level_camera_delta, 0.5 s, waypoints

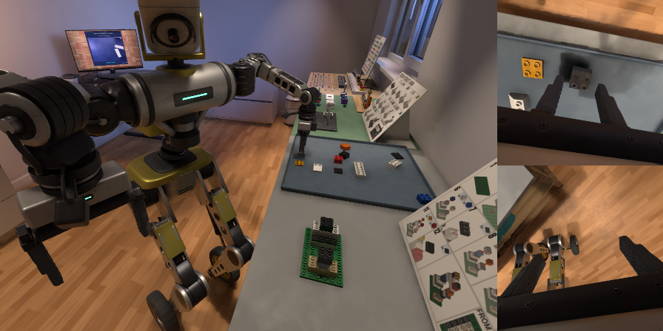R -211 295 251, 0 100 0, -70 0 -71, 110. L 232 469 947, 0 100 0, 32 0 95, 48. Base. Camera 520, 0 51 86, 100 -1 0

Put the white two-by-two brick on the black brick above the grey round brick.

R500500500 L500525500500501500500 B500500500
